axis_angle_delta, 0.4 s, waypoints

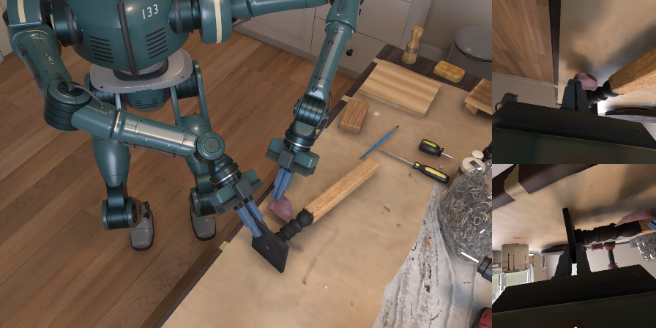R 565 229 77, 71 40 -58, -54 84 -8, 10. L 466 295 60, 42 -41 -81, 71 71 1, 2. Camera 1134 93 986, -64 12 -76, 19 98 0

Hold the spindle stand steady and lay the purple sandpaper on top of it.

right position: 0.0 0.0 0.0; rotation: 0.88 0.30 -0.38 0.1; gripper: 0.0
left position: -0.5 6.5 5.9; rotation: -0.41 0.89 -0.20 0.2; gripper: 0.0
